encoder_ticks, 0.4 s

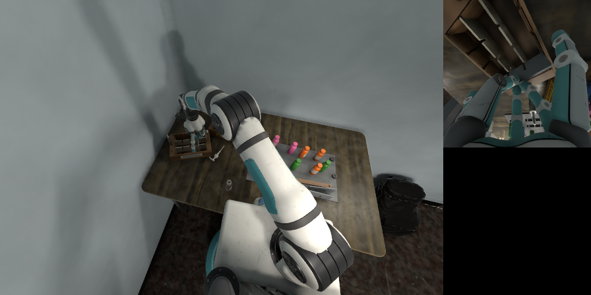R joints -43 63 67 0 55 112, 536 445 109, -6 -6 -100, 37 -93 4, 2, tips 0 -7 146, 89 -29 145, 6 8 148, -6 8 148, -89 -29 145. Torso joints 742. Base. Camera 9 204 923, 51 10 -86, 20 -98 0
1558,2759,2808,2044,2676,3318,2,0,-7,146,89,-29,145,6,8,148,-6,8,148,-89,-29,145,742,0,0,2048

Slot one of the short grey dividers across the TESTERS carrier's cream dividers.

1554,2753,2836,2031,2630,3332,0,0,8,136,89,-29,145,-3,-3,140,3,-5,139,-89,-28,145,742,0,0,2048
